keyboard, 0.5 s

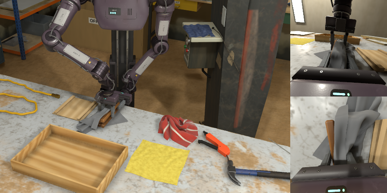R -157 1083 1568, 3 100 -2, -93 3 36, 41. L -131 1083 1646, -36 -2 -93, -93 1 36, 48. Base. Camera 1114, 2 53 85, 100 -3 0

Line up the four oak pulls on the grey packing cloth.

R> x40 L> f1 z24
